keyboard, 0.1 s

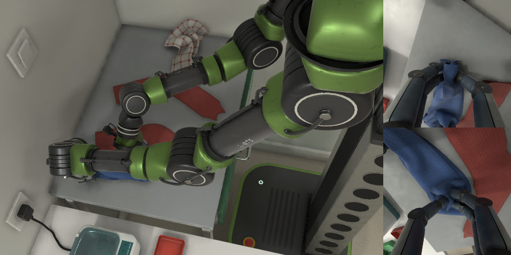R -239 1094 553, 1 100 0, 46 0 89, 0, tips 0 -4 145, 12 12 145, -12 12 146. L -385 1120 528, 0 100 -3, -15 3 99, 2, tips 0 14 146, 12 -6 146, -12 -4 147. Base. Camera 1277, -6 85 52, 100 7 0

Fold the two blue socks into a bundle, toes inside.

R> r2 z30 thumb 0 -6 1 index 0 4 0 middle 0 5 0 L> x2
